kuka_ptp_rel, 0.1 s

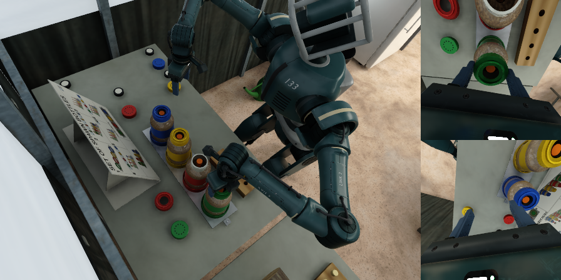R joints 117 33 -102 100 113 -90 104, 436 -118 241, -1 -1 -100, 63 78 -1, 76. L joints 99 65 -90 117 97 -96 157, 395 276 175, 0 0 -100, -97 -25 0, 67. Torso joints 351. Base. Camera 616 550 996, -24 -47 -85, -95 28 12

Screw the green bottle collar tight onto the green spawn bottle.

R: GRIP(76.7)
L: GRIP(50.0)
